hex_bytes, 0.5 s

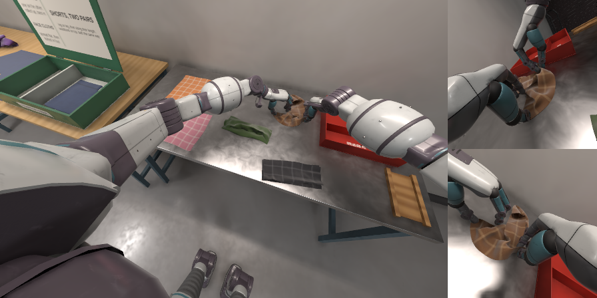R 438 618 585, 1 100 1, 30 -1 95, 0, tips 23 52 152, 32 71 155, 6 64 152. L 320 638 667, 36 93 5, -92 36 -15, 44, tips 22 -27 153, 30 -92 155, 5 -92 154. Base. Head 24 57. Camera 670, 0 84 54, 100 0 0

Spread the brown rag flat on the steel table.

78F78E81D800800800FFF8008008008008008008008008007E48CA7B97C37E67928B87FF831804800800800800800800800800800800800
